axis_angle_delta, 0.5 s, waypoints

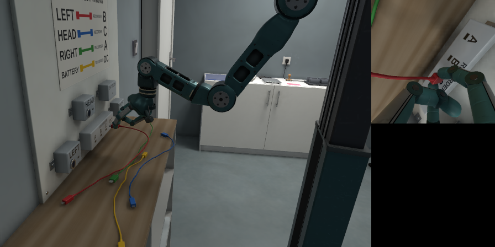R 605 59 86, 65 22 -73, 70 23 68, 26, tips 0 30 106, 15 9 150, -14 8 149. Base. Camera 128 901 455, 25 -91 -35, -96 -28 6

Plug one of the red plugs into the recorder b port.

position: -0.1 1.3 -1.0; rotation: 0.39 0.30 -0.87 0.2; gripper: 1.1; thumb: 0.0 0.0 0.0; index: -1.5 -0.9 -0.9; middle: 1.4 -0.9 -1.0
base: 0.0 0.0 0.0
